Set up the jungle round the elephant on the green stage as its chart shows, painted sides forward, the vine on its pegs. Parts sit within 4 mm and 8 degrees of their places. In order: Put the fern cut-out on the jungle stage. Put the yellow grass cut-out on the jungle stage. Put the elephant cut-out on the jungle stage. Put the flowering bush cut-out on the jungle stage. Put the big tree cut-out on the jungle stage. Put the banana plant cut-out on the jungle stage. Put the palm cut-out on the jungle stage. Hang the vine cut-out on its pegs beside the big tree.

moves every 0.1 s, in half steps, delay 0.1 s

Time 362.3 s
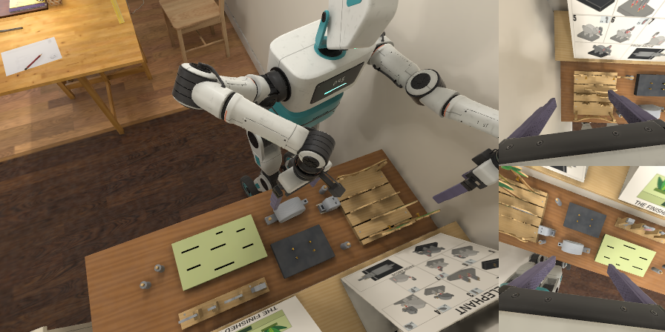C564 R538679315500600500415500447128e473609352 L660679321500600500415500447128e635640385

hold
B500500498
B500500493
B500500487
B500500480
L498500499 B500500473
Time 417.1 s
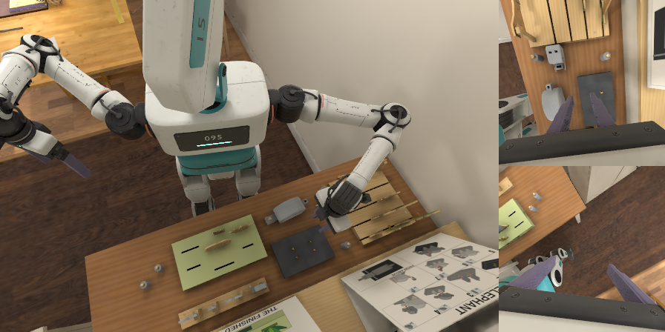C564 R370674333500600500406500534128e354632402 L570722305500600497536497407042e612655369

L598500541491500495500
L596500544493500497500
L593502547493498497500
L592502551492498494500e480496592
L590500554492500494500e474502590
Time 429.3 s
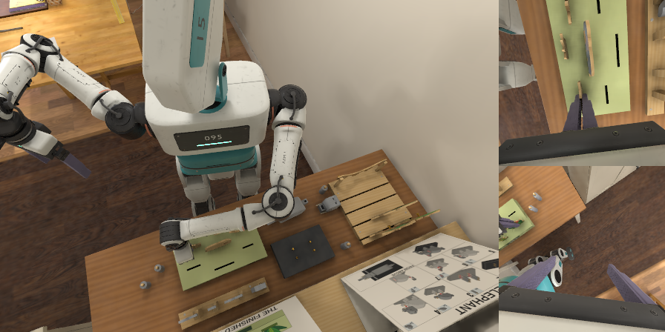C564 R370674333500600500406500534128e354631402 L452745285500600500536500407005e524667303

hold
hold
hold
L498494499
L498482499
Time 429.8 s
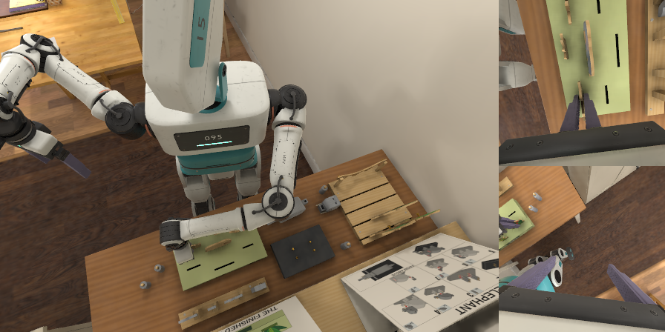C564 R370674333500600500406500534128e354631402 L452745285500600500536500407012e524667303

L500460500
L504434501
L516418503
L537414505
L563426505501500498518
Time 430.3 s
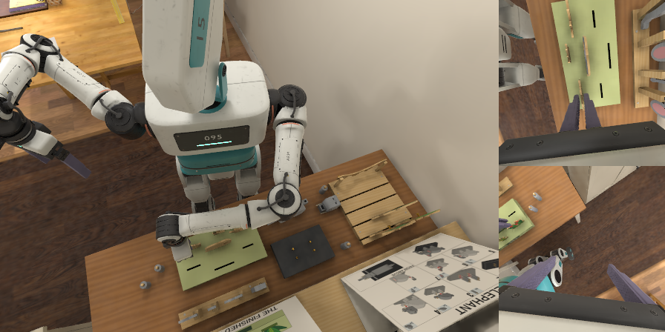C564 R370674333500600500406500534128e354631402 L455729286500600499536499407012e527660302

L586450505
L599470505503500500500
L603480506
L605484507
L606486506
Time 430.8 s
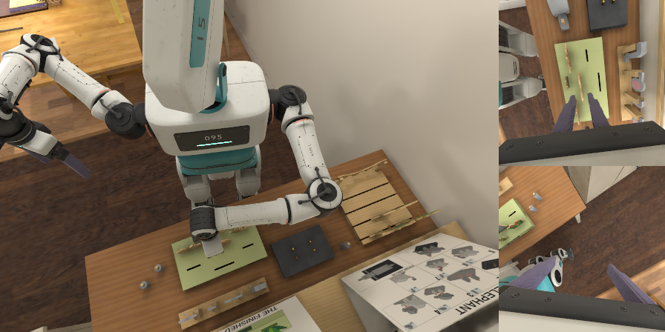C564 R370674333500600500406500534128e354631402 L479718287499600500536500407030e550653303

L606486506
L606484508
L606484508
L605484507
L605484507
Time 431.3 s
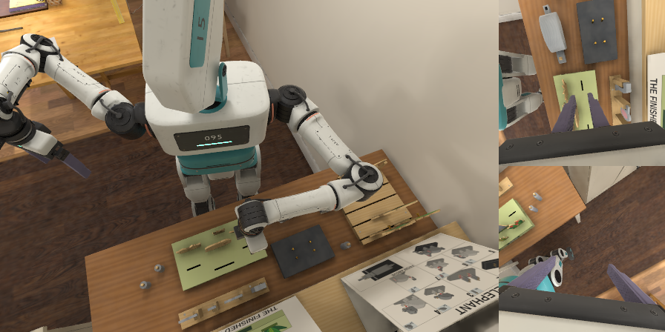C564 R370674333500600500406500534128e354631402 L509713289499600500536500407030e577651314

L603484509
L604484512
L604484512
L604484512
L604484514e551492580
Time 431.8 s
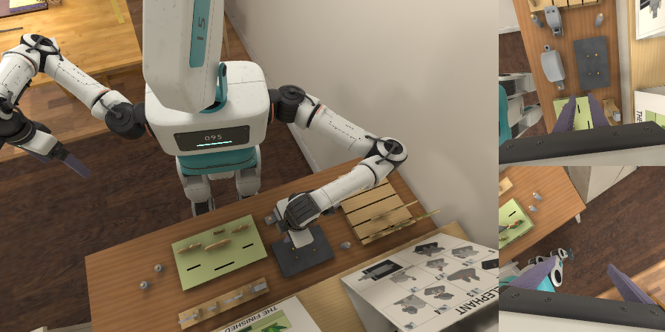C564 R370674333500600500406500534128e354631402 L538708292499600500536500407030e597651333

L604484517
L603484516498500499500
L601484518494500498500
L605482520491498495500
L603482522488498493500
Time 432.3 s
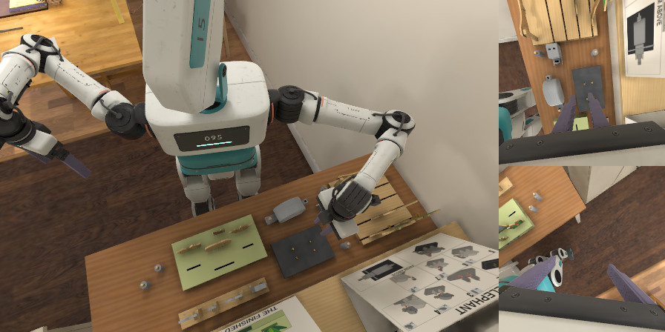C564 R370674333500600500406500534128e354632402 L569703297500600496537496407030e611651361

L601482525488500493500
L601482528488500493500
L601482530488500493500
L599484533485500493500
L596484537483500492500
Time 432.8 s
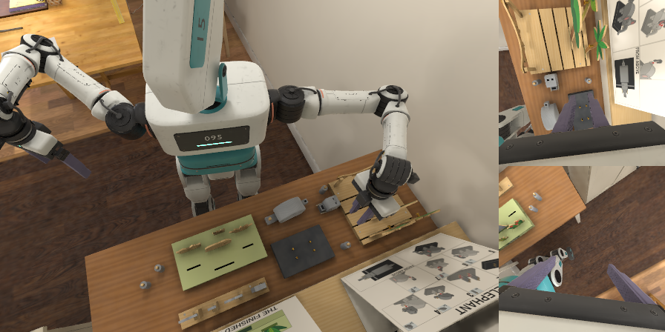C564 R370674333500600500406500534128e354632402 L597698305506598482536481409030e612653387

L597486539483500492500
Re500500500 L597490539483500492500e480516582
L598496538487500494500
L599498536488498496500
L595500535489498494500
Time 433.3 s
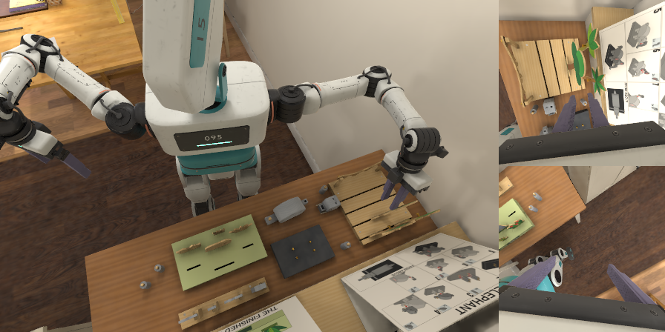C564 R370674333500600500406500534128e354632402 L622696315511595470534468412030e608655405

L587500532489500494500
L570502525493500497500
L546502516495500496500e494510511
L525502507
hold
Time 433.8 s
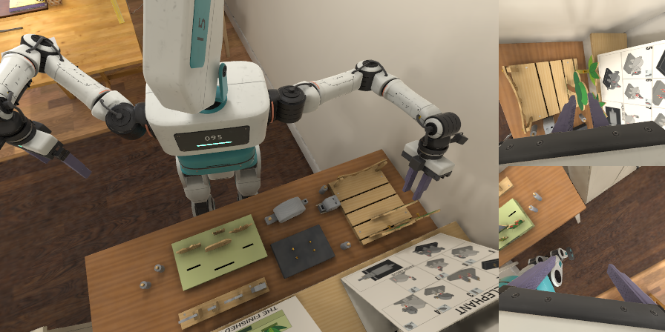C564 R370674333500600500406500534128e354632402 L640697322514592463533460415030e604657414

L503500500
L500500500
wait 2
L500500497503500503500
L498500496507500503500
L499502492516498505500
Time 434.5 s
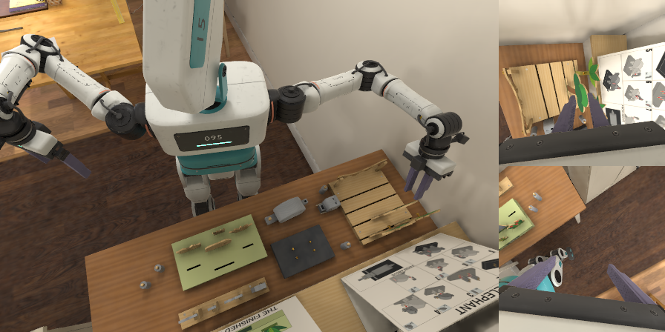C564 R370674333500600500406500534128e354632402 L641697322514592464533461414030e605657413

L500504487524498509500
L498504486530500511500
L497502485533500514500
L497502485531500512500
L497506487530500511500
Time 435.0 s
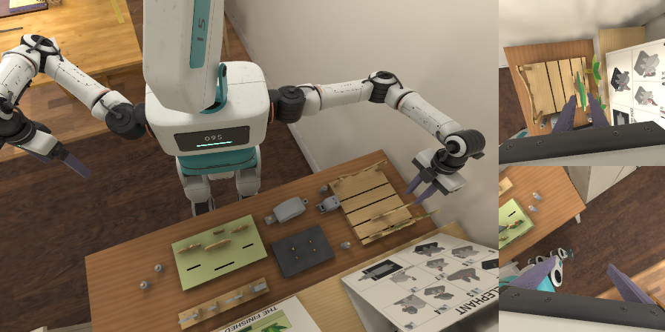C564 R370674333500600500406500534128e354632402 L641697319505599486537485408030e611653395

L498506493522500508500
L498510496515500504500
L498530499
L498550499503500500500
L500572503
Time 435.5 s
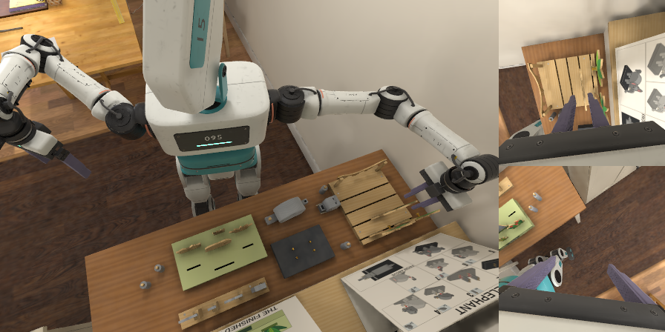C564 R370674333500600500406500534128e354632402 L640701317498600504537504407030e613653381

L500586503
L499588504
L497580503
L499558502
L499536502498500499470
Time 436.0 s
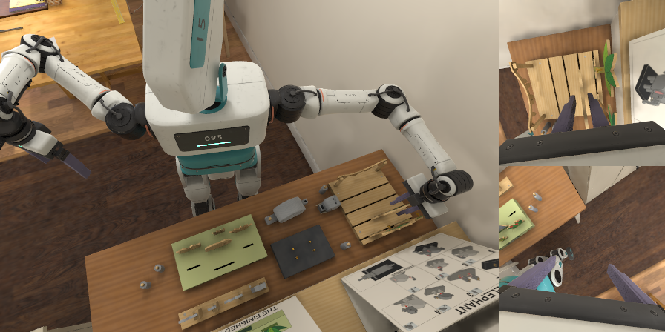C564 R370674333500600500406500534128e354632402 L640723318498600505537505407030e613654384

L500518500
L500508500
hold
hold
hold
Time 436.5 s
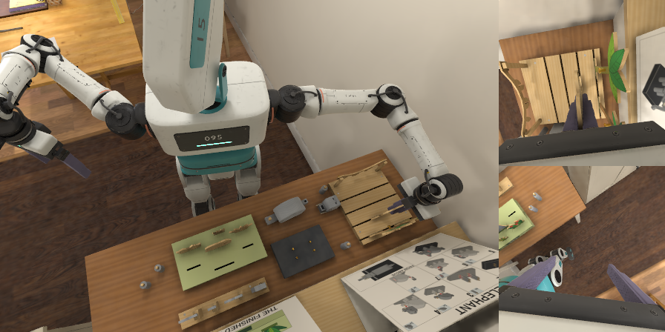C564 R370674333500600500406500534128e354632402 L639728318499600504537505407005e613655385

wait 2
L500488500
L500472497
L491452492
L477436487
L458428482
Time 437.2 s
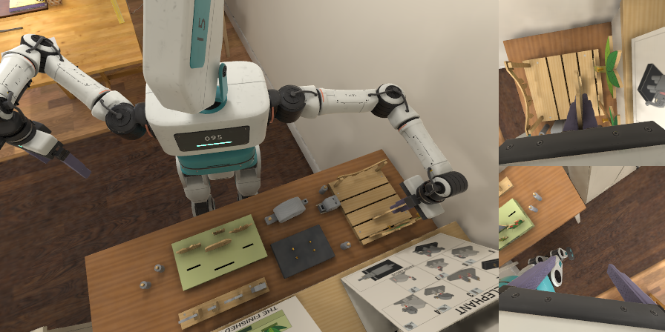C564 R370674333500600500406500534128e354632402 L638721317499600504537504407005e613654385

L439428474502500501500
L424436470
L417448469
L410466468499500502500
L404480469e497492475
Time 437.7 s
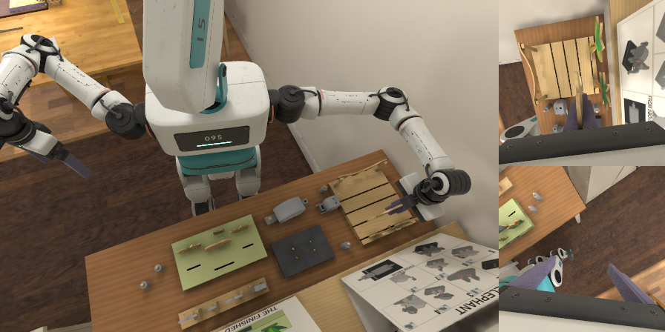C564 R370674333500600500406500534128e354632402 L622704310499600504537504407005e613653380

Re502496501 L401488469499500504500e499490469
L399490470e497494462
L400492471499500502500e495496458
L401492469499500502500
L400492471
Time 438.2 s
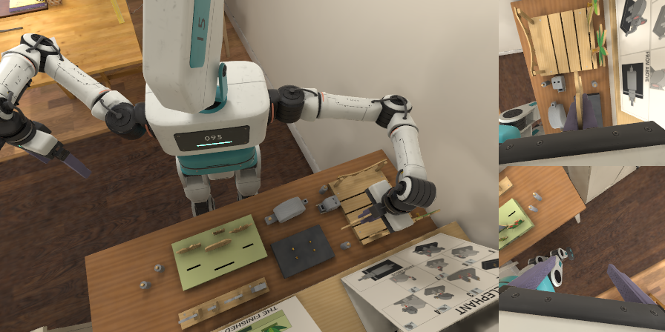C564 R370674333500600500406500534128e355631402 L594701302498600503537504407005e612652370

L400492471497500503500
L400492471
L400494471
L400496471e474488430
L399496472499500502500
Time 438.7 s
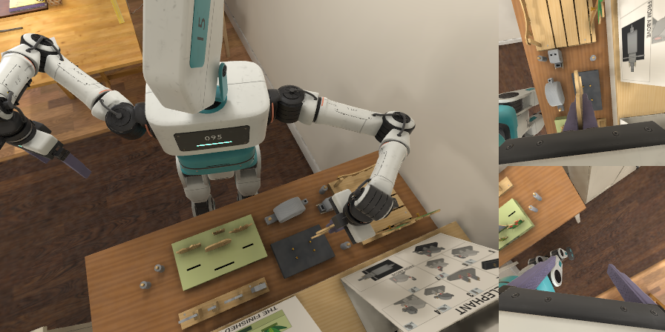C564 R370674333500600500406500534128e355631402 L567698293497600502537503407005e608650353

L399494472497500503500
L400496471497502503500
L400496471
L399496472
L399498472496500502500
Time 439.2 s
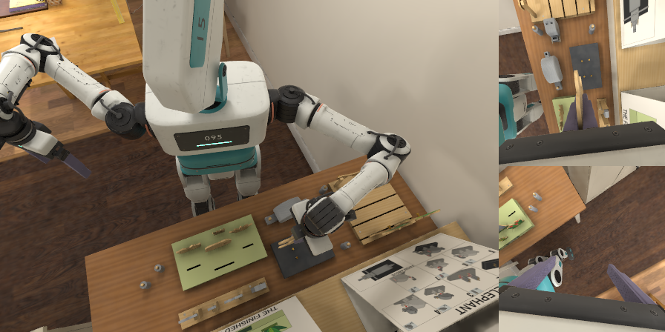C564 R370674333500600500406500534128e355631402 L536697285496600501536503407005e593647328

L400498474e437484441
L400498474
L399498472497500503500
L399500472
L402500475
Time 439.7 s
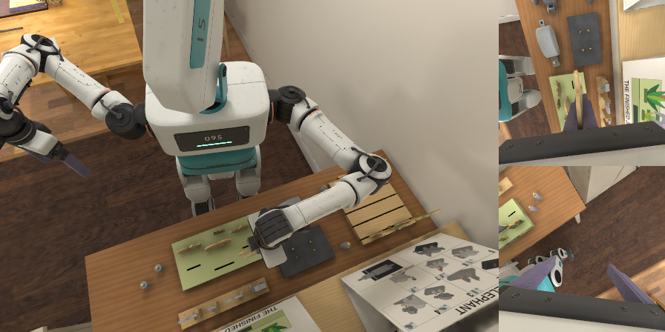C564 R370674333500600500406500534128e355631402 L508697277495600500536501407005e573644312

L408500477
L418500480496500502500
L443500485
L468500492
L485500496
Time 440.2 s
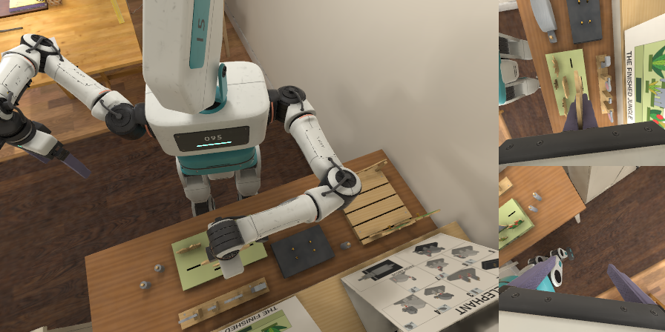C564 R370674333500600500406500534128e355631402 L487697272495600498536500407005e557643306

hold
hold
L500498500
hold
hold
L500512500
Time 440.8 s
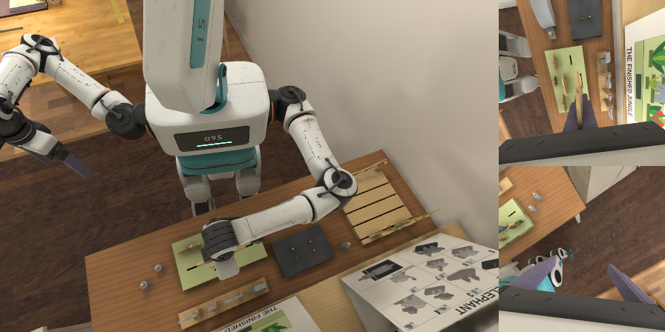C564 R370674333500600500406500534128e355631402 L485697271494600498536500407005e556643305

L500528500
L500554500
L501574498
L500582500
L500578500
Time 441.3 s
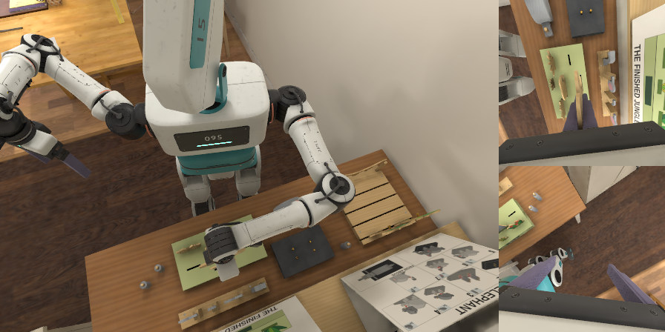C564 R370674333500600500406500534128e355632402 L486710271495600498536500407005e557648305

L500558500
L500534500
L499516502
hold
L500500500
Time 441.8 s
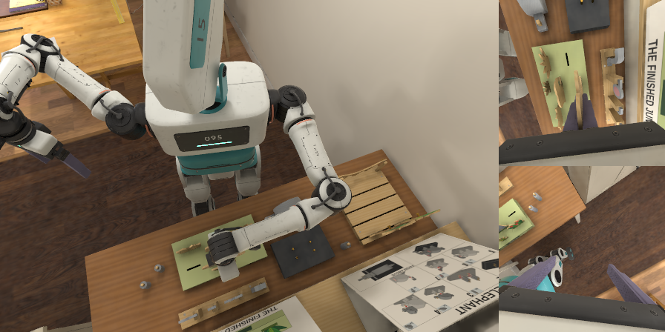C564 R370674333500600500406500534128e355631402 L485722271495600498536500407005e557655305

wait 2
L500502500
L500506500
L502508501
L504506501
L504504501501500498500
L500506500
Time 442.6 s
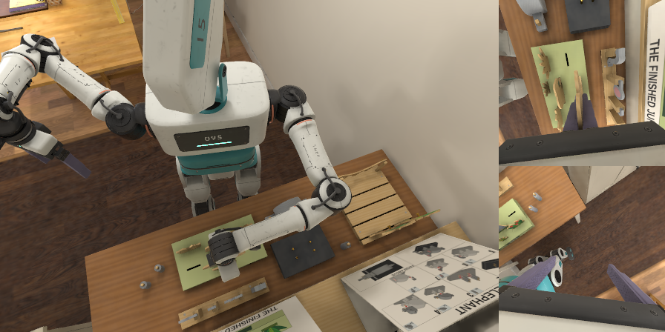C564 R370674333500600500406500534128e355631402 L486723271495600498536500407005e558656305

L497508500501500496500
L496510499502500494500
L496510499502500494500
L497510497501500496500
L497508497501500496500
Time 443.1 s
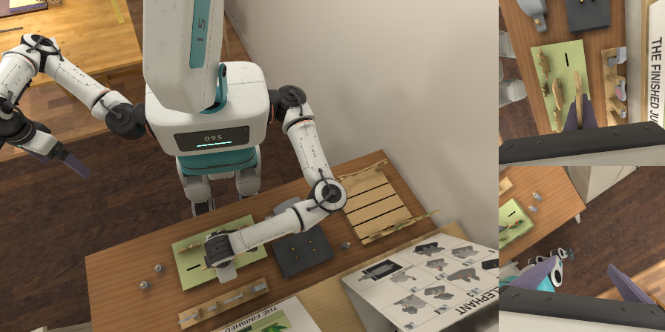C564 R370674333500600500406500534128e355631402 L485725271498600499536500407005e554657304

L498508499
L497510500501500498500
hold
hold
L500500500
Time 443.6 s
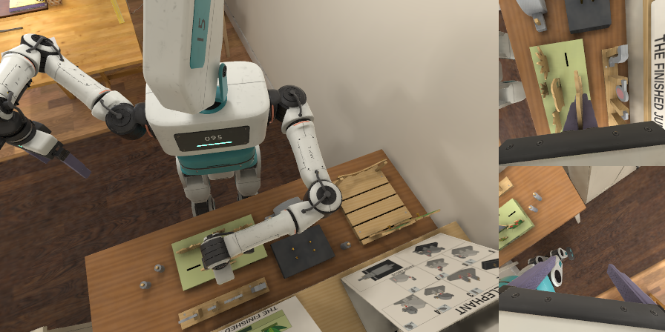C564 R370674333500600500406500534128e355631402 L484727271500600500536500407005e552657303

hold
L500500500500500500510
L500500500500500500507
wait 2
L500498500
L500488500
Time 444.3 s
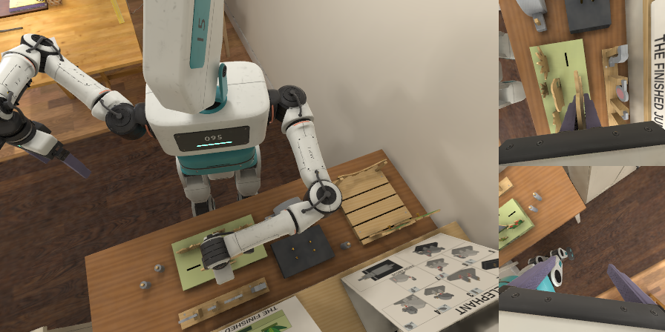C564 R370674333500600500406500534128e355631402 L484727271500600500536500407012e552657303

L500472500
L500448500
L500424500
L500406500
L503402500500500500518
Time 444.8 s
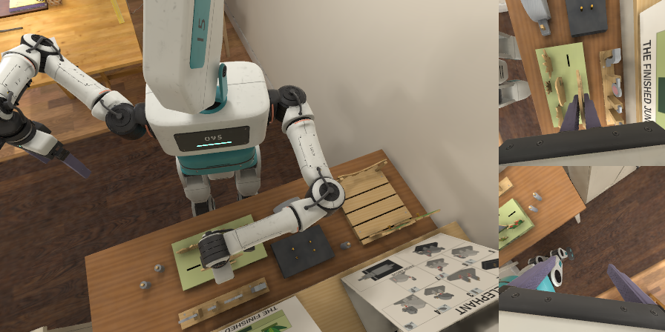C564 R370674333500600500406500534128e355631402 L484716271500600500536500407012e552652303

L519410505
L542426511
L571458516
L595488523
L602500526
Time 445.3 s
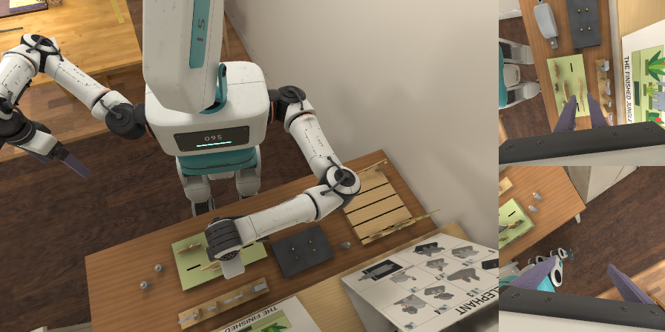C564 R370674333500600500406500534128e355631402 L494695273500600500536500407030e560642306

L602500526
L602500526
L602502526
L601502525
L601502525e570502566
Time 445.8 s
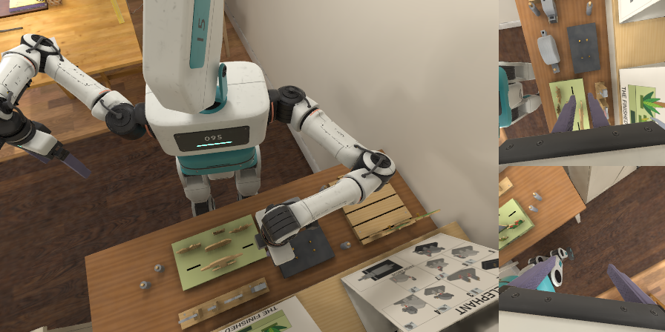C564 R370674333500600500406500534128e355632402 L522695280500600499536500407030e584644320

L602502526e564502570
L602500526
L604500524
L602502523
L602502523498500499500
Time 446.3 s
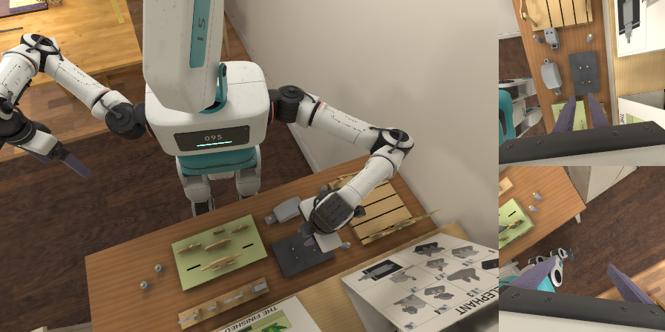C564 R370674333500600500406500534128e355631402 L550695288499600500536500407030e602647340

L602502523497500497500
L602502523494500495500
L602504523491500495500
L602504523489500494500
L603504522488500493500
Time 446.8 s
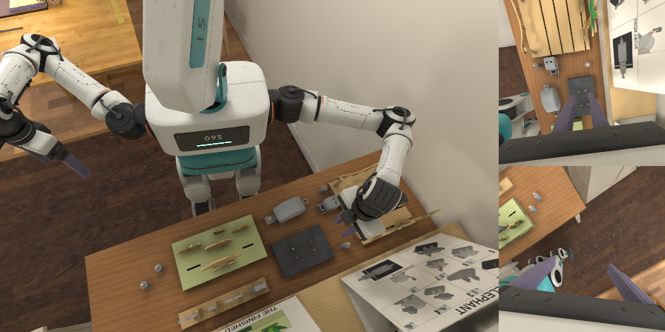C564 R370674333500600500406500534128e355631402 L579696294501600495536495407030e611650362

L603502522488500493500
L603504522489500494500
L603504522488500496500
L605504520487500494500
L603504522485498493500
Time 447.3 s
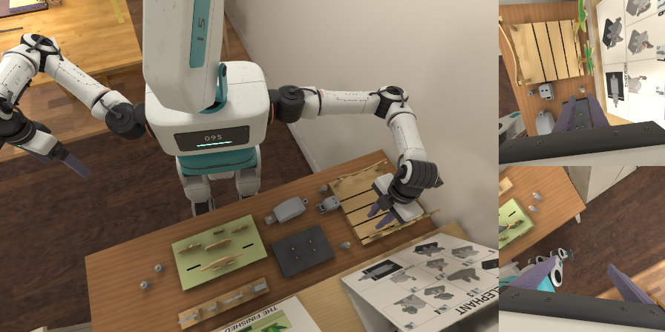C564 R370674333500600500406500534128e355631402 L608697300506598484535483408030e613652383

L602504523485498493500
L602504526487500494500
Re500500500 L601504528488500496500e491508539
L600504529489500494500e492510532
L599504531489500494500e493506525
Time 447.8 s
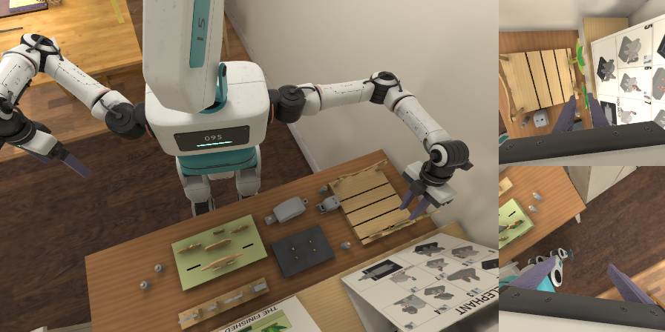C564 R370674333500600500406500534128e355631402 L636698307510595471535469411030e611653397

L590506532489500494500
L580504528491498495500
L559502519494498495500
L534500509
L515500504498500499500
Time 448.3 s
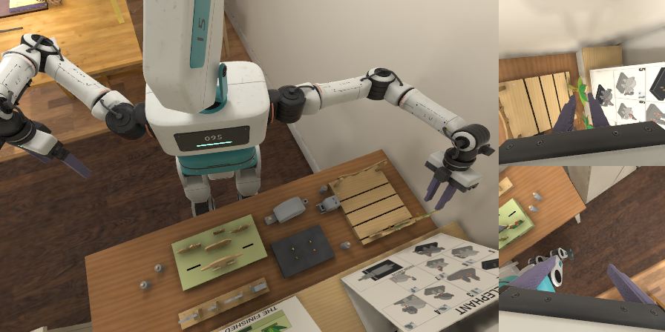C564 R370674333500600500406500534128e355631402 L659699315514592463533460414030e609654402

L504498501
L502500501
hold
hold
L498500499504500501500
L498500496509500502500
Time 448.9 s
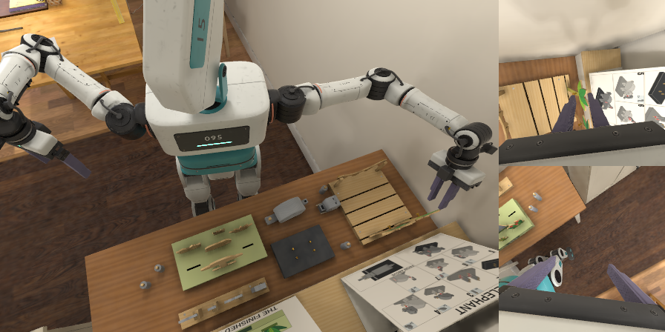C564 R370674333500600500406500534128e355631402 L661699316515591462533459415030e609654402

L499502492516500505500
L499504489524500509500
L498504483528498510500
L497504485531498512500
L496504486531500512500
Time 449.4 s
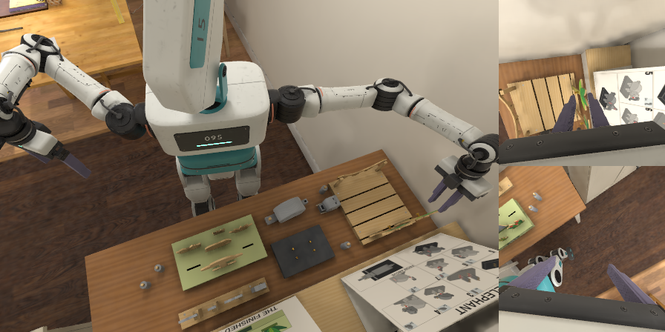C564 R370674333500600500406500534128e355631402 L661700313509597479535477409030e612653387

L497504487530500511500
L498504490525500507500
L497508495519500505500
L498524499
L501542498503500500500
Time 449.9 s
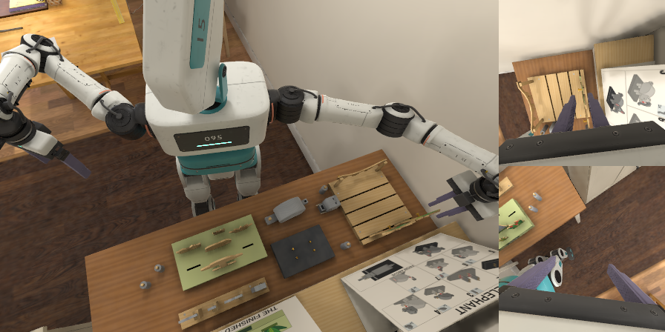C564 R370674333500600500406500534128e355631402 L659702310498600504536504407030e611651361

L502560501
L499568502
L499556502e505512517
L500534503500500500470e502502510
L500518500
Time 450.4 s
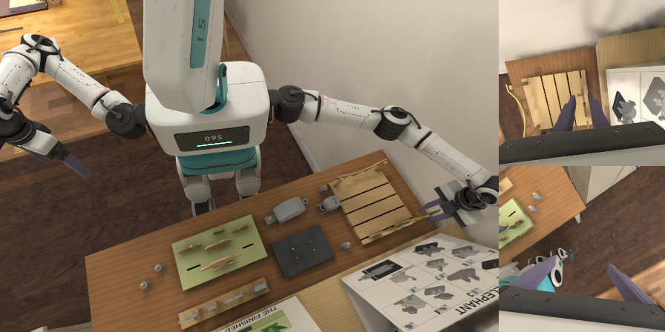C564 R370674333500600500406500534128e355631402 L659716310498600505536505407030e611655364

L500508500
hold
L500500500
hold
hold
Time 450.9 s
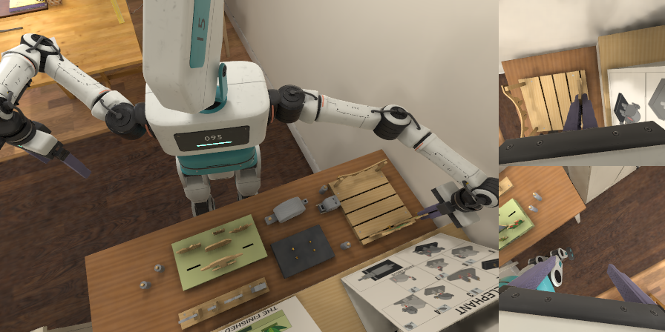C564 R370674333500600500406500534128e355631402 L659719311498600505536505407005e611655364

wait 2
L500488500
L499472502
L490456512
L480448528
L458450543
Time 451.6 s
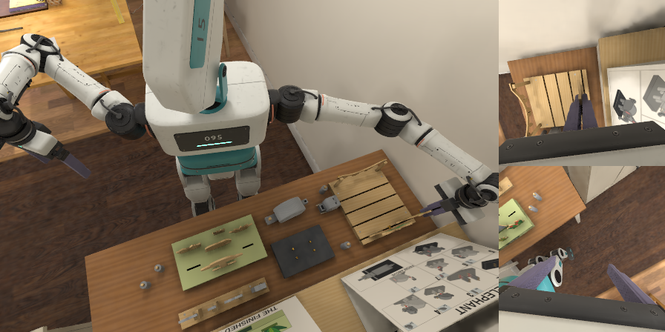C564 R370674333500600500406500534128e355631402 L657710313499600505536505407005e612653369

L435456545
L417464518
L404468485
L401470467
L402472462
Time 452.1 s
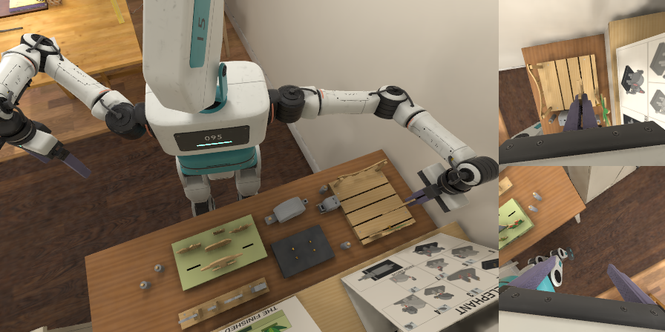C564 R370674333500600500406500534128e355631402 L638701316500600505536505407005e613653381

L402474462
L400476461
L400478458
L400480461
L400482461499500502500e494488454
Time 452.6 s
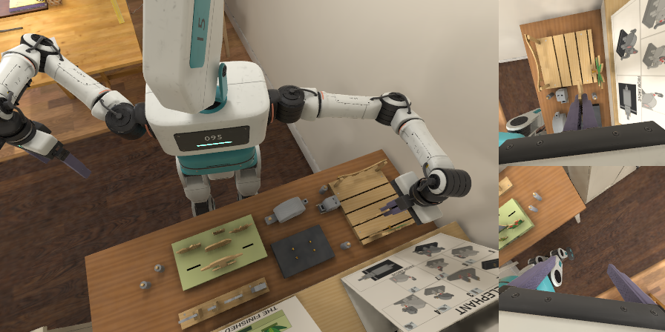C564 R370674333500600500406500534128e355631402 L611694306499600505536505407005e613652374

L401484464
L399484470497500503500
L395486477496500505500
L394488484496500505500
L394490492
